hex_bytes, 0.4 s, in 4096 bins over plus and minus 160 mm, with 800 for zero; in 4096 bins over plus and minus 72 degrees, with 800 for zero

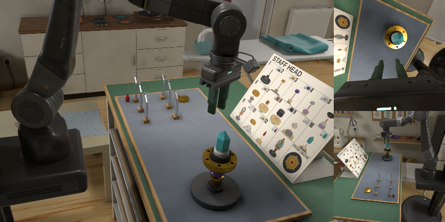R 151 415 754, 0 100 -1, -72 0 -70, 31. Base. Camera 1539, 2 50 87, 100 -4 0

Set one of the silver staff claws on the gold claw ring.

3F15B796E7FF7FE8C3BAB800800800
